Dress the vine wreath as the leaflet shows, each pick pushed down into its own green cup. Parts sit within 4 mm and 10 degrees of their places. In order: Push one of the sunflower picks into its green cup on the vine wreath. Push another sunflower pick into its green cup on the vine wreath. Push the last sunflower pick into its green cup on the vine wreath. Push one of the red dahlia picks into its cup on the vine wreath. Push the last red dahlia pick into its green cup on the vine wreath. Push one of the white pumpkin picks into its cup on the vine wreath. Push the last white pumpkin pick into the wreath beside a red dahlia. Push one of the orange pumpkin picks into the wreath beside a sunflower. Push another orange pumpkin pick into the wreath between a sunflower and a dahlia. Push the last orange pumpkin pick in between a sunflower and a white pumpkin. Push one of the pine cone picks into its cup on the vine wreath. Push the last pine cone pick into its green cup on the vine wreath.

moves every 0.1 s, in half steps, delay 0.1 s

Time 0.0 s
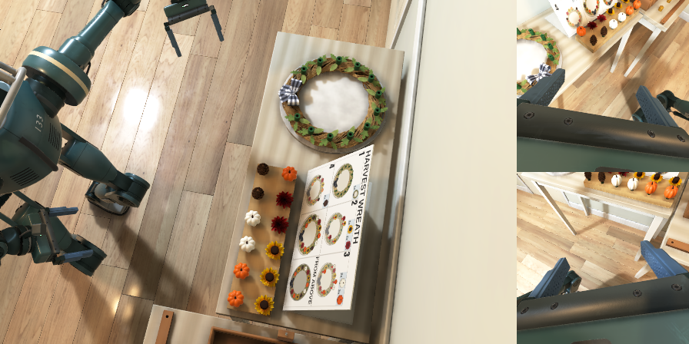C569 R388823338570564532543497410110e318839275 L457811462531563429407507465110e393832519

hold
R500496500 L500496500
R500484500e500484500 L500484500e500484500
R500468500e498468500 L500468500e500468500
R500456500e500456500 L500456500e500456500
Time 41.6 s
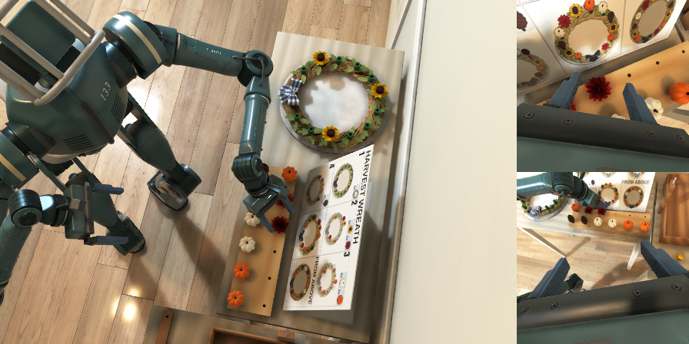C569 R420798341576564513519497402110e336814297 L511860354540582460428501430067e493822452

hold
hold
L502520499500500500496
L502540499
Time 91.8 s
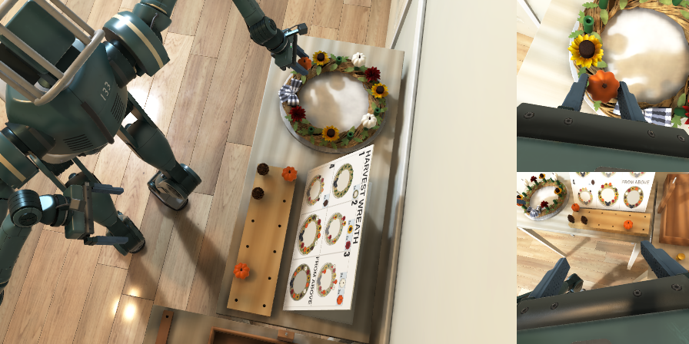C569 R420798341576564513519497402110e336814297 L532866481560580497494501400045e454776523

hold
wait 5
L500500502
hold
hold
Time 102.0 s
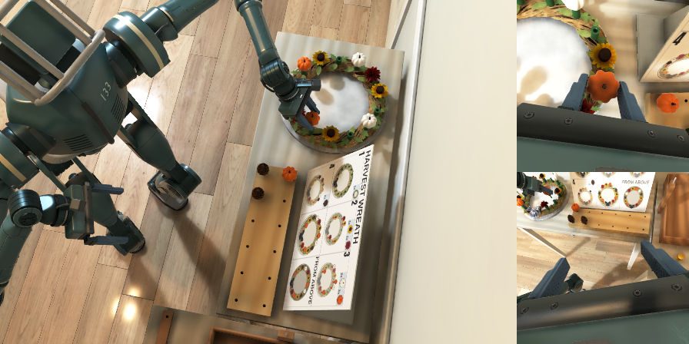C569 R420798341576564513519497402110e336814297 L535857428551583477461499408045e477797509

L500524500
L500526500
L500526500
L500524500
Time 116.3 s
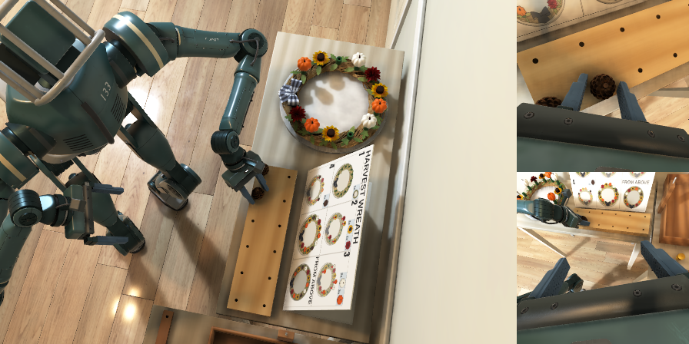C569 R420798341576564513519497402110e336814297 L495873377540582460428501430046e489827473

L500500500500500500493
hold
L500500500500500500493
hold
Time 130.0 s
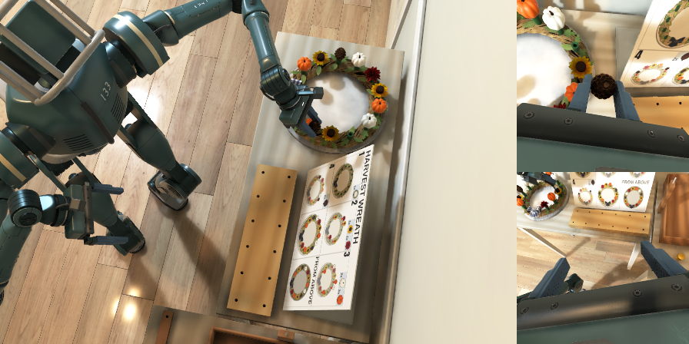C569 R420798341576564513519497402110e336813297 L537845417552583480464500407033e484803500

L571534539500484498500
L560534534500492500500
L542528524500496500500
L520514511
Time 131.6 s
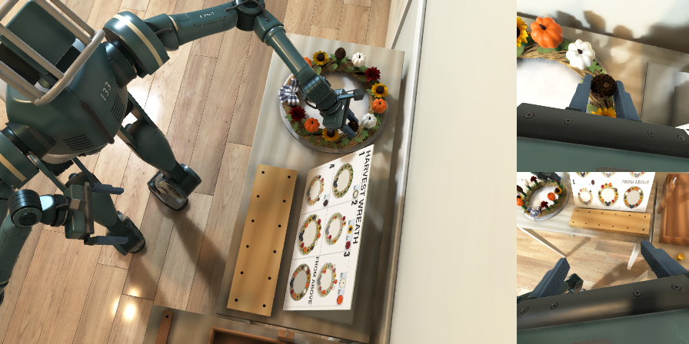C569 R420798341576564513519497402110e336814297 L564861424555583487477500403033e488810491

L500528500
L500528500
L500516500
L500506500
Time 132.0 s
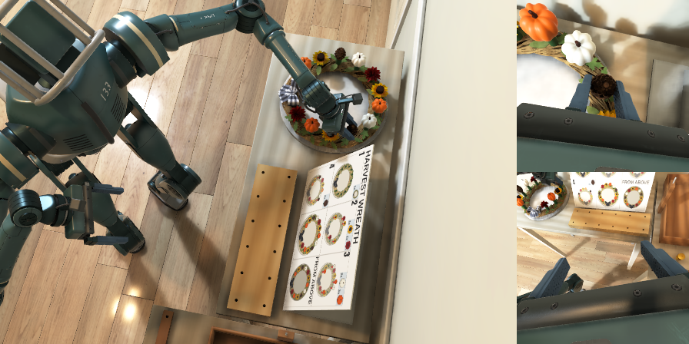C569 R420798341576564513519497402110e336814297 L564866424555583487477500403033e488812490

hold
hold
L500506500500500500513
hold
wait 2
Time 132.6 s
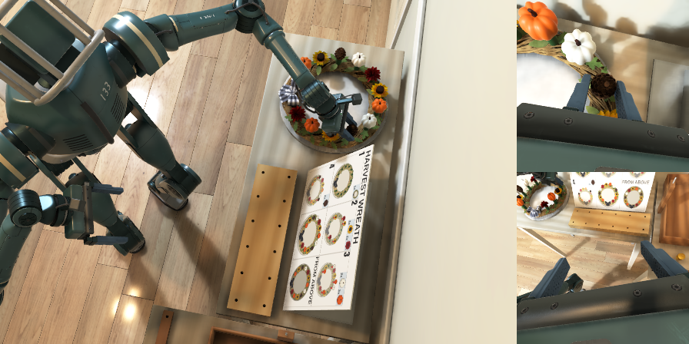C569 R420798341576564513519497402110e336814297 L564867424555583488477500403042e488812490

hold
hold
hold
L496482501
L489460502
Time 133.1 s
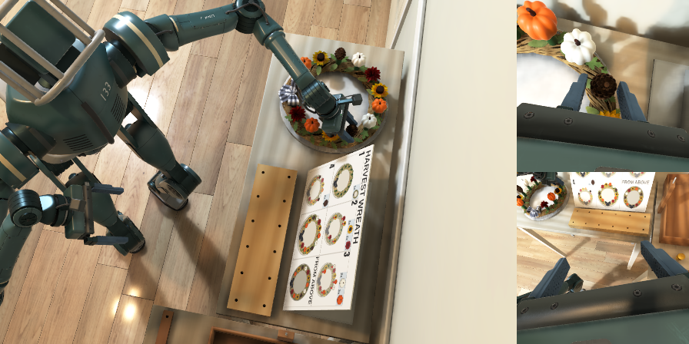C569 R420798341576564513519497402110e336814297 L564867424555583487477500403046e488812490

L483438504
L476426507500500502534
L467420509
L457422508
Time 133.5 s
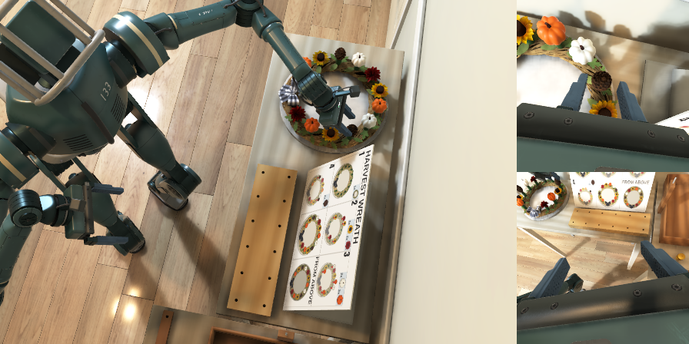C569 R420798341576564513519497402110e336814297 L561855425555583487477500403046e487808493

L453426509
L453434509
L459446507
L472462506
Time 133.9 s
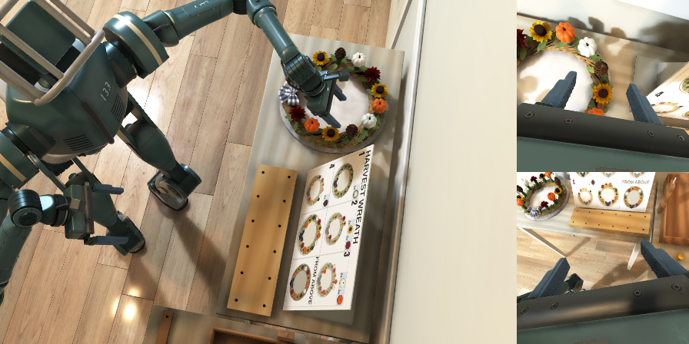C569 R420798341576564513519497402110e336814297 L551838427555583487477500403081e484802499

L487480503
L496494501
hold
hold
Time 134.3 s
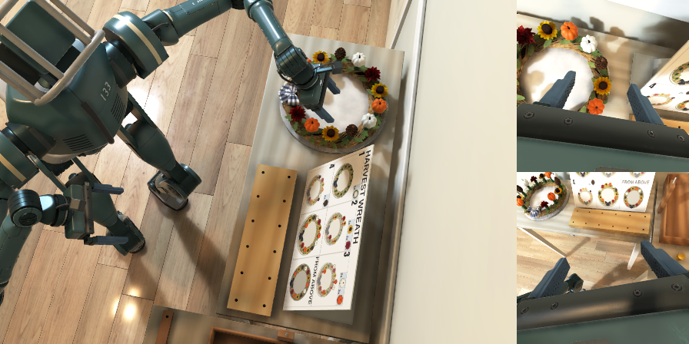C569 R420798341576564513519497402110e336814297 L547833428555583487477500403080e483800501

hold
hold
hold
L500502498
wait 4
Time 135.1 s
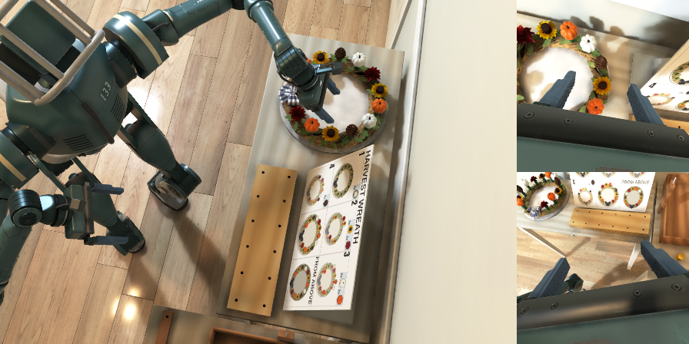C569 R420798341576564513519497402110e336814297 L547833427554583487477500403080e483800501

hold
hold
hold
hold
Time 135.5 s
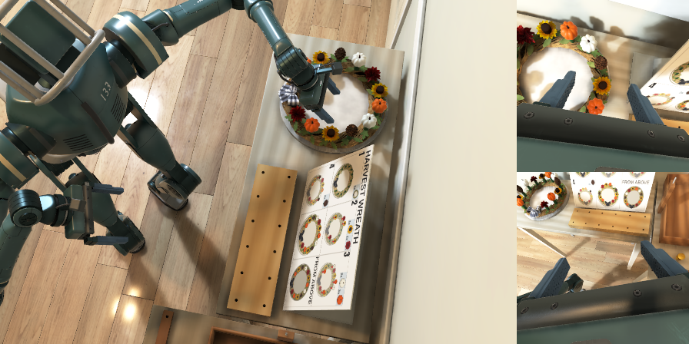C569 R420798341576564513519497402110e336814297 L547833427554583487477500403080e483800501

hold
hold
hold
hold
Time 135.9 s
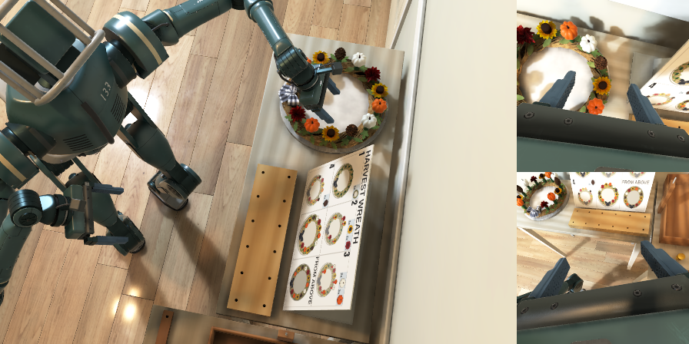C569 R420798341576564513519497402110e336814297 L547833427554583487477500403080e483800501

done
